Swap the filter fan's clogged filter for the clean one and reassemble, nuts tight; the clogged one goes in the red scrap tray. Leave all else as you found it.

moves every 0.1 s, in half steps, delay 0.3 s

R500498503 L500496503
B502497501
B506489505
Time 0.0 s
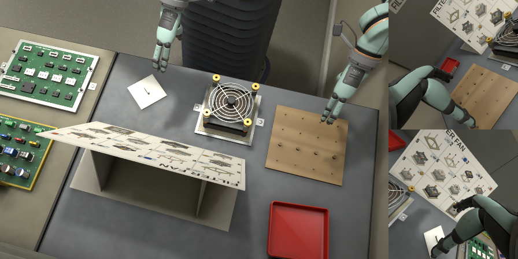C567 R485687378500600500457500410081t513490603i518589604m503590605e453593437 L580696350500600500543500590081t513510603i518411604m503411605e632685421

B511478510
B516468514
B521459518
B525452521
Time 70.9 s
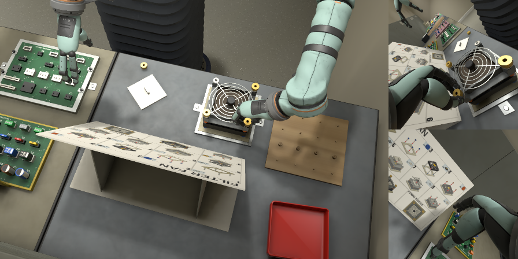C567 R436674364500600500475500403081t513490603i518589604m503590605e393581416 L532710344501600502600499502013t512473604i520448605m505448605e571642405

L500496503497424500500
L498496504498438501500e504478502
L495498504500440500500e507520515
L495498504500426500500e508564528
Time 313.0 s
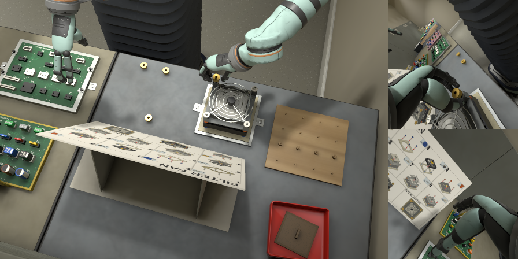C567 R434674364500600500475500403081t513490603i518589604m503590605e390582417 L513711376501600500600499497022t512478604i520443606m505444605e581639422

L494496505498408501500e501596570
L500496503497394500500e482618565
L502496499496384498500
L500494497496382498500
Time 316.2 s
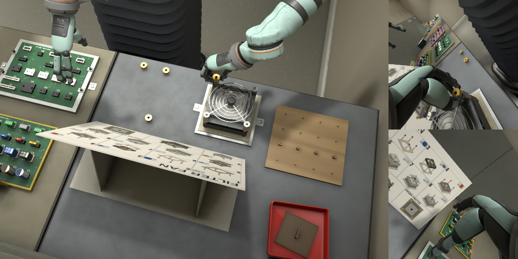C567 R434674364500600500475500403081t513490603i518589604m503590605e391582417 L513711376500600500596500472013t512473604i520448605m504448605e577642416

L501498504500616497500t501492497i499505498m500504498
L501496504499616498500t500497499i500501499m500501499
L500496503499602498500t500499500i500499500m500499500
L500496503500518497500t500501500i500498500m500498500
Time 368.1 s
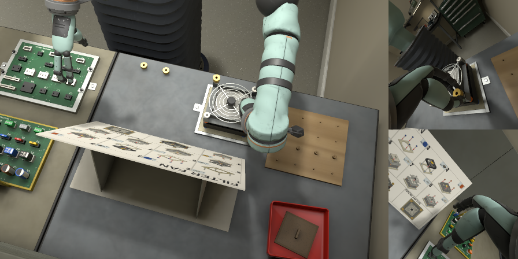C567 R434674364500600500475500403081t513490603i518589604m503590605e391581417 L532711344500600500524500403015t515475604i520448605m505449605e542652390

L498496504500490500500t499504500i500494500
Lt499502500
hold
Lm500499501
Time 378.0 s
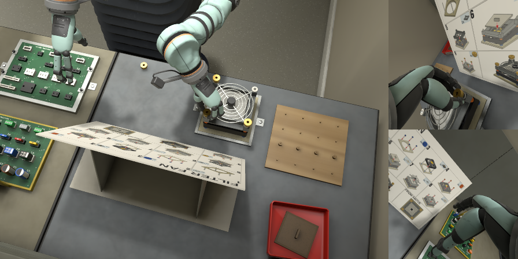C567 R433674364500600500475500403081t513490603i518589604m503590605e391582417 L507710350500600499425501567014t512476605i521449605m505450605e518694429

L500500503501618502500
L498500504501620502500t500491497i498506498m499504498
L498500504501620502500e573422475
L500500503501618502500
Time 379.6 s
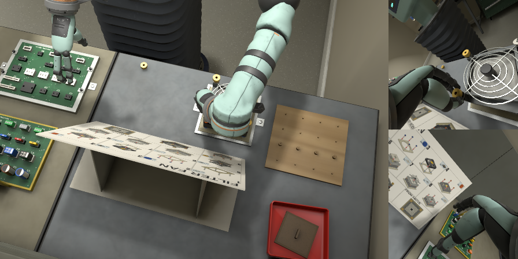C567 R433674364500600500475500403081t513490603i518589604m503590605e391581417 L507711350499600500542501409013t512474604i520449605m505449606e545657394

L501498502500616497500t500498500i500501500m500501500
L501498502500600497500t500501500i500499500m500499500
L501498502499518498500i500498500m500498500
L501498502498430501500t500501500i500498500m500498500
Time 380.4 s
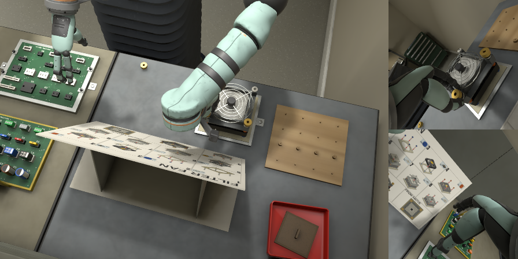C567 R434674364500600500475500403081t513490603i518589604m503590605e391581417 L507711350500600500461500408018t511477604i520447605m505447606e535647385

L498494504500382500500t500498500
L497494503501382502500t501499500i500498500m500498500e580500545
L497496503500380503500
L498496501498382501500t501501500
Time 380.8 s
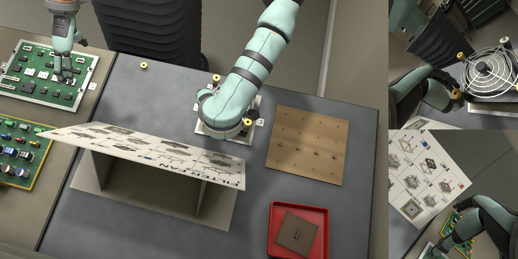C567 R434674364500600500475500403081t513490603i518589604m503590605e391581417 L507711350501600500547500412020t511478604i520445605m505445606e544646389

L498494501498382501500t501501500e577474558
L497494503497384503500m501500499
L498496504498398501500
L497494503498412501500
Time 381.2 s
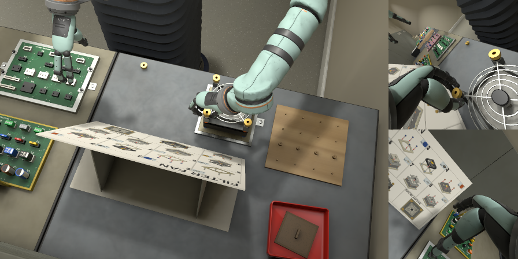C567 R434674364500600500475500403081t513490603i518589604m503590605e391581417 L507711350501600501598499482022t512477604i520443605m505443606e562645400

L495494504498418501500e519480516
L492496506500420503500e513530528
L494496505498418501500e507572539
L501496502497410500500e493578529
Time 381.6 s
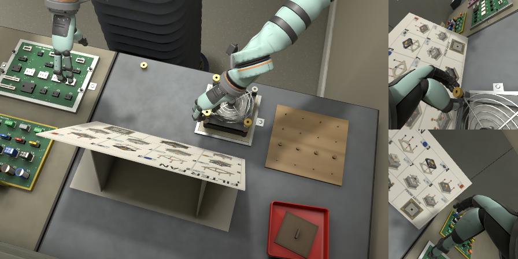C567 R434674364500600500475500403081t513490603i518589604m503590605e391581417 L507710350501600501584499553022t512478604i520443605m506443605e573636408

L503496500497394500500
L500496500497384500500t500496500i500505500m500504500
L497496500499382498500
L497496500499382498500i500506500m500505500
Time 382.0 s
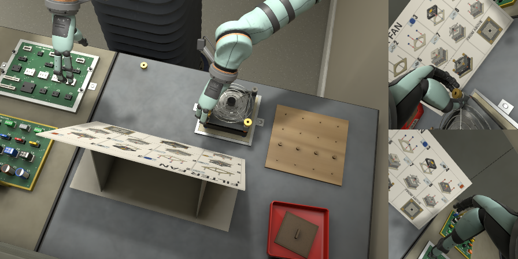C567 R434674364500600500475500403081t513490603i518589604m503590605e391581417 L507711351500600501534499594022t512478604i520443605m506443605e574647414

L498496501499380496500t501501500i500506499m500505500
L500496503499402496500t501501500i500506500m499500500
L497496503500448497500t502496499i500501499m500500499
Lt501490498i499502499m500502499
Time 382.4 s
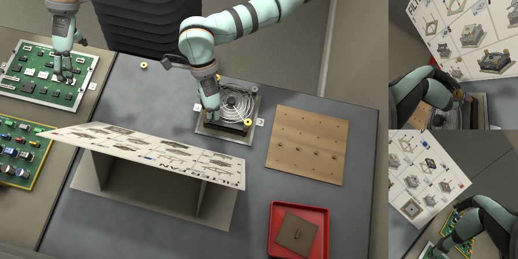C567 R434674364500600500475500403081t513490603i518589604m503590605e391582417 L507710350498600500447499585016t511476604i520448606m506448605e561665412

Lt501491498i499501499m500503499
Lt501494499
L498496504500518497500t501492498i499503499m499504499
L498496504500564497500t501489497i499505498m500505498
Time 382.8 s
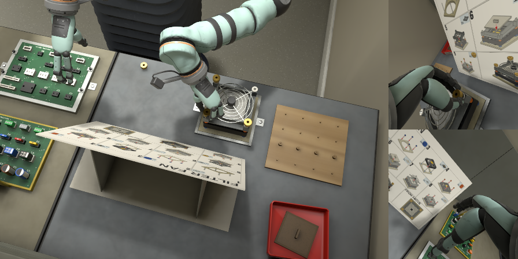C567 R434674364500600500475500403081t513490603i518589604m503590605e391581417 L507710350499600499422500562015t512476604i520450605m506448605e547676411

L501496504500602500500t500488497i499506498m500506498
L501496504501616502500t500488496m500506497
L501496504501620502500t499488496i499506498
L500498506500620500500e567408514
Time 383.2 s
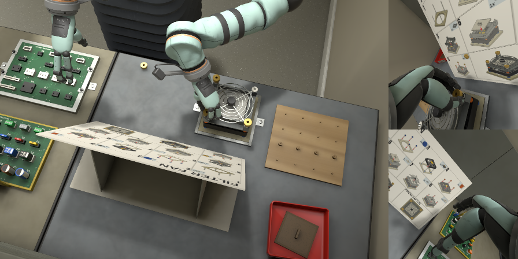C567 R433674364500600500475500403081t513490603i518589604m503590605e391581417 L506710350501600499445501584014t513475604i520449605m505448605e553671411

L498498504500614500500t498489497i499507498
L498496504501602502500
L500496503501592502500
L503496500501588502500
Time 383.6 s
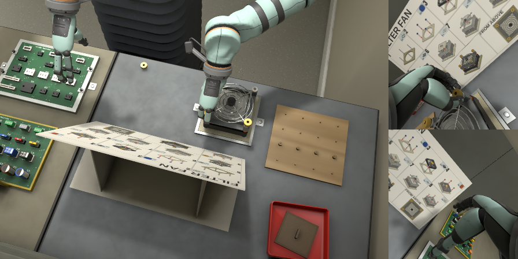C567 R434674364500600500475500403081t513490603i518589604m503590605e391581417 L506710351501600500531500595013t514473604i520449605m505448605e572652414

L503496500498584501500e487482475
L502496499498584501500
L500496500501596502500
L500496500501610502500
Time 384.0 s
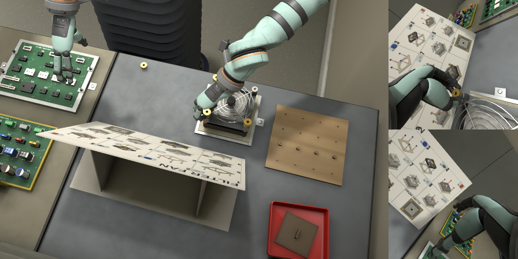C567 R433674364500600500475500403081t513490603i518589604m503590605e391581417 L507710351501600500585499553013t512473604i521449605m505447605e574638410

L498496501501618502500
L497496500501618502500
L496496501500618500500e409506435
L497496503500618500500
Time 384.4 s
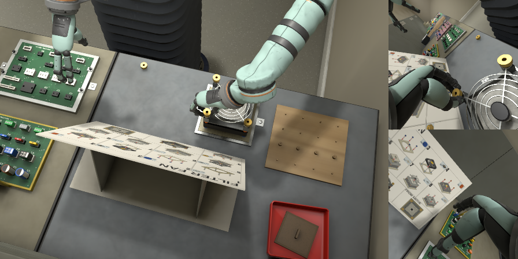C567 R434674364500600500475500403081t513490603i518589604m503590605e391581417 L507710351500600500598500481013t512473604i521449605m505447605e567644404

L497496503500620500500
L497496503499620498500
L495496504499618498500
L495496504502618499500t499490497i499505498m500505498
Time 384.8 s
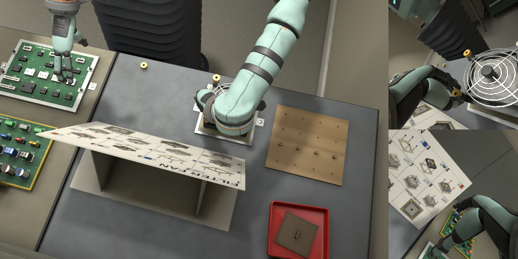C567 R434674364500600500475500403081t513490603i518589604m503590605e391581417 L507710350499600501536501407013t512474604i521450605m505448605e545646389

L497496503502620499500t500496499i499502499m500502499e470492489
L497496503499614498500t500501500i500499500m500499500
L497496505500538500500m500499500
L498496504500444500500t500501500i500498500m500498500
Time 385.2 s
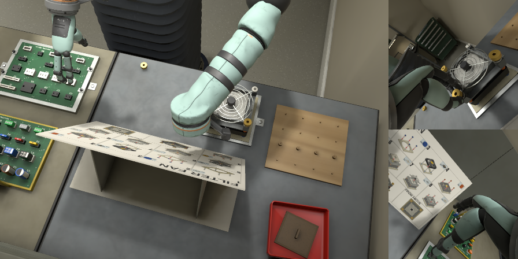C567 R434674364500600500475500403081t513490603i518589604m503590605e391581417 L507710350500600501460501408013t512474604i521450605m505448605e536646385

L500498503500394500500t500502500i500498500m500497500
L498498501500384500500i500497500
L500496503500382500500t500502500m500499500
L498494504500382500500t500501500i500496500
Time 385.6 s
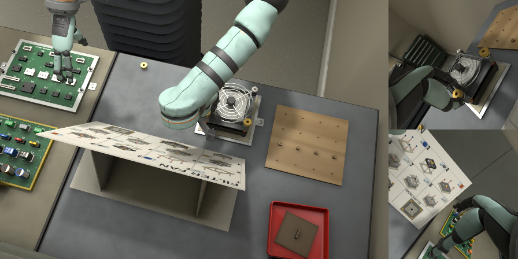C567 R434674364500600500475500403081t513490603i518589604m503590605e391581417 L507710350500600500457500410017t512477604i521448605m505446605e535644385

L500494503498382501500
L500496503500382503500m500499500
L500496503500382503500
L500496503498382501500i499500500
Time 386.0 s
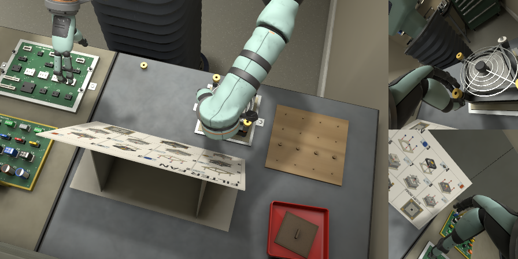C567 R434674364500600500475500403081t513490603i518589604m503590605e391581417 L506710350501600500543500410021t512478604i521444605m505444605e544644388

L500496503498382501500
L498496504498384501500
L497494503498398501500e545458535
L497494503498414501500
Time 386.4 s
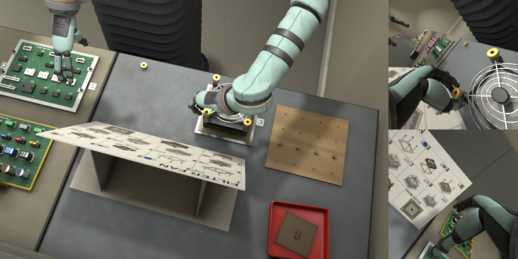C567 R434674364500600500475500403081t513490603i518589604m503590605e391581417 L507711350501600500597499478023t512478604i520443605m505443605e562643399

L498496504498424501500
L495496507500428503500e514502517
L494496505500426503500e513550531
L498496501498422501500e504574533
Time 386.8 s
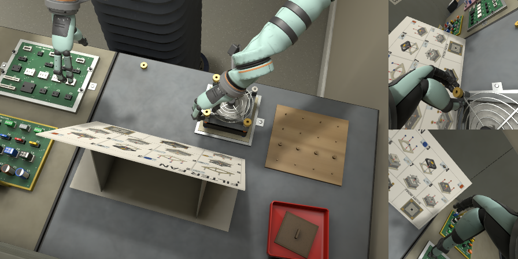C567 R434674364500600500475500403081t513490603i518589604m503590605e391581417 L507711350501600500587499549023t512478604i520443605m505443605e572635407

L503494500497410500500
L500496500499394498500
L499496498499384498500
L497496500497380497500t500499500
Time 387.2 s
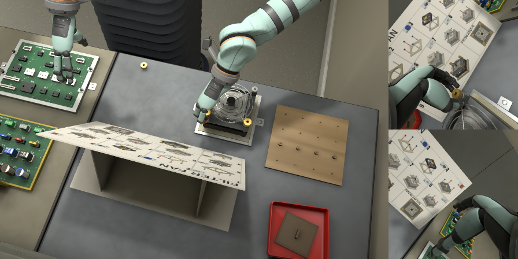C567 R434674364500600500475500403081t513490603i518589604m503590605e391582417 L507711351500600501546499589023t512478604i520443605m505443605e575642412

L498498501497380497500t500495500i500505500m500504500
L500496503500382497500
L498496504500414497500t500497500i500505500m500504500
L497496503499464496500t501500500i500505500m500504501
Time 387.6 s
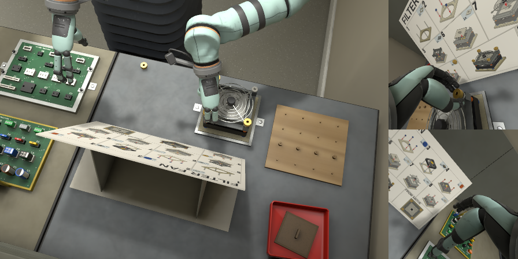C567 R434674364500600500475500403081t513490603i518589604m503590605e391582417 L507710350499600500461500592022t512478604i520443605m505443605e565659411

Li500501500m500504501
Lt501495499i500502499m500501499
Lt502488497i499503498m500502498
Lt502484495i499506498m500503497
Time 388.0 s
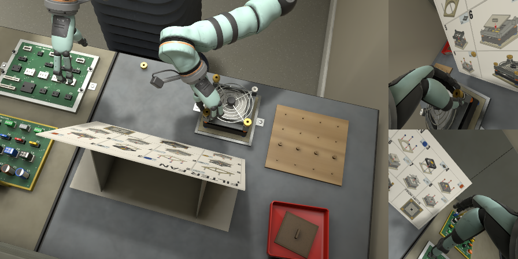C567 R433674364500600500475500403081t513490603i518589604m503590605e391581417 L507710350500600499422501563016t512477605i520449606m505448606e549673409

L497496503500510500500t502484495m500504498
L498496501501552502500m500505498
L500496503503596500500t502487496i499507498e590424505
L500496503500614500500
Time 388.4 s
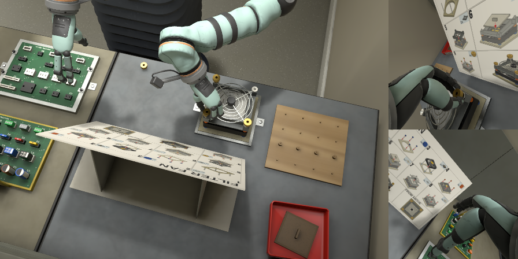C567 R433674364500600500475500403081t513490603i518589604m503590605e391582417 L506710350501600500424501565014t512474604i520448605m506448605e549672409

L500498503500618500500
L498496504500620500500
L498498504501616502500
L498498504501604502500e526420491
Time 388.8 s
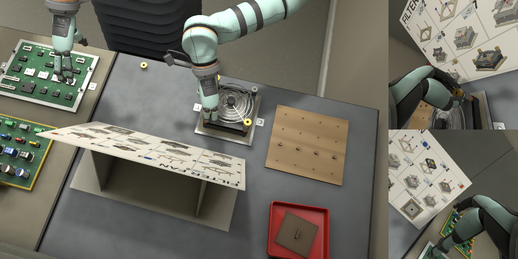C567 R434674364500600500475500403081t513490603i518589604m503590605e391581417 L507710350501600500481500598013t513474604i520448605m506448605e564660411

L498496504501592502500t500488497
L500496503501584502500
L501496502500580503500
L501496502498580501500
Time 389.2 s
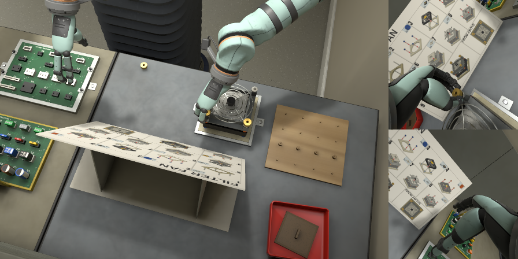C567 R434674364500600500475500403081t513490603i518589604m503590605e391582417 L506711351501600500560499580013t513473604i520448605m506448605e574643412

L498498501500590500500
L498498501500604500500
L498496501501614502500
L497498503500618500500
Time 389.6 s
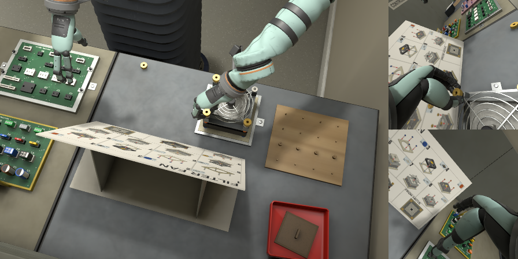C567 R433674364500600500475500403081t513490603i518589604m503590605e391581417 L507710350501600500595499530013t513473604i520448606m506448605e573637408

L498498504499618498500
L498496504500618497500
L498496504500618497500
L498498504499618498500
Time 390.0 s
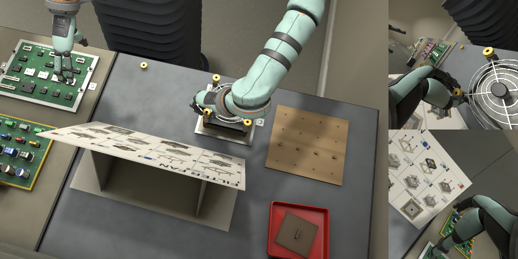C567 R434674364500600500475500403081t513490603i518589604m503590605e391582417 L507711350499600500585501448013t513473604i520448606m506448605e560645398

L498498504499618498500
L498496504499618496500
L500496503499618496500t499493498i499504499m500503499e463494487
L500498503497618497500t500499500i500501500m500501500
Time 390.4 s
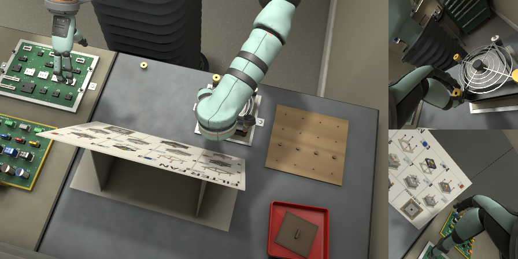C567 R434674364500600500475500403081t513490603i518589604m503590605e391581417 L506711350498600500513501401013t513474605i520448605m506448605e542646388

L500498503499574498500t500501500i500499500m500499500
L500498503499480498500t500501500i500498500m500498500
L500498503499410498500t500501500i500497500m500497500
L500496503500386500500t500502500i500497500m500497500
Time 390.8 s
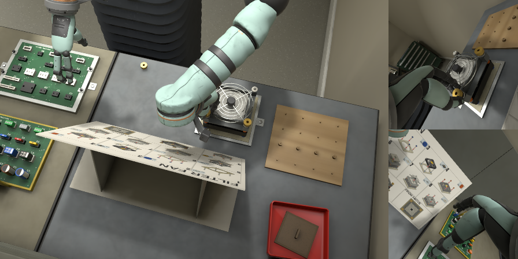C567 R433674364500600500475500403081t513490603i518589604m503590605e391581417 L506711350499600501434500425015t513475605i520448606m506448605e535646385

L500496503500382500500t500503500i500497500
L500496503500380500500
L500496503500380500500t500501500
L501496504498382501500m500499500
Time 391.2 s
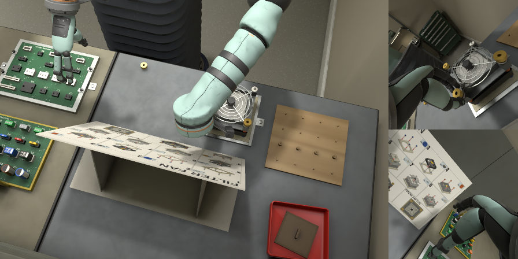C567 R434674364500600500475500403081t513490603i518589604m503590605e391581417 L506711350500600500491500400020t512477605i520445606m506445605e537644385

L500496503498382501500
L500496503500382503500e586490556
L500496503500380503500
L500496503500380500500t500499499
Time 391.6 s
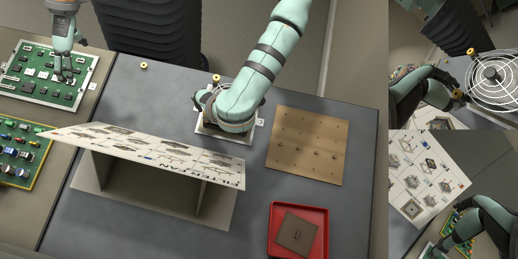C567 R434674364500600500475500403081t513490603i518589604m503590605e391581417 L506711350501600500572499431023t512479605i520444606m506444605e551645392

L498496501498390501500
L497496503497406503500
L498496504498418501500
L497496505500424503500
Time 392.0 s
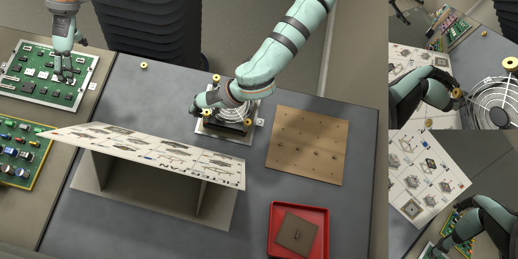C567 R434674364500600500475500403081t513490603i518589604m503590605e391581417 L507711350502600500599498513022t512478605i520443606m506443605e568641404

L494494505500424503500e512534527
L495494504498422501500e507572536
L501496502497410500500
L503496500499394498500
